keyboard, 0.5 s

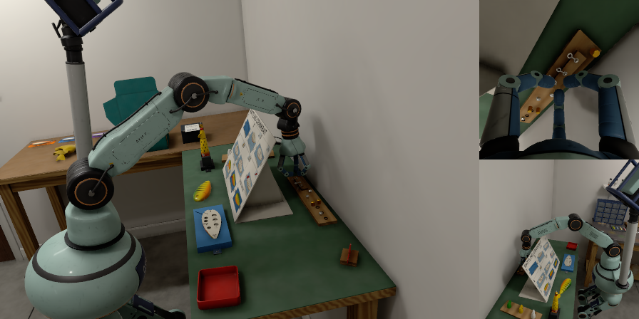R 149 566 1130, 9 100 1, 96 -9 27, 16, tips 0 -16 132, 14 8 132, -14 8 133. Base. Camera 625, -4 40 92, 99 10 0

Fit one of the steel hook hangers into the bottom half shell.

> a4 f12 w30 q1 l1
